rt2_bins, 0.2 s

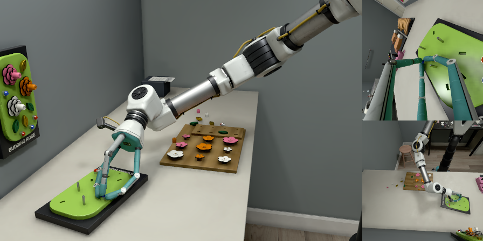R 603 25 822, 4 87 -50, -2 -50 -87, 7, tips 0 -7 198, 11 3 199, -10 3 199. Base. Camera 243 655 1260, 25 -90 -35, -96 -27 -1

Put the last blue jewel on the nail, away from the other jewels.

0 128 128 128 128 128 128 244 128 126 128 133 129 129 123 130 129 128 128 128
